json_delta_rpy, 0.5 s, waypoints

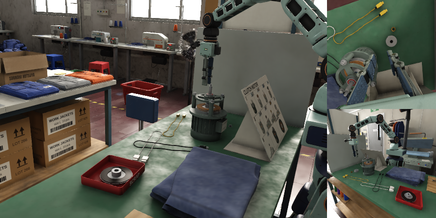R 578 -234 234, -1 0 -100, -1 -100 0, 34. Base. Camera 64 1067 520, 48 -82 -31, -86 -51 5

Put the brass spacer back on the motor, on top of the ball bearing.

{"arm": {"position": {"x": 43.7, "y": -75.7, "z": -176.4}, "rotation": {"roll": -0.4, "pitch": -0.5, "yaw": 0.0}}, "base": {"forward": 0.0, "left": 0.2, "turn_left": 0.0}}
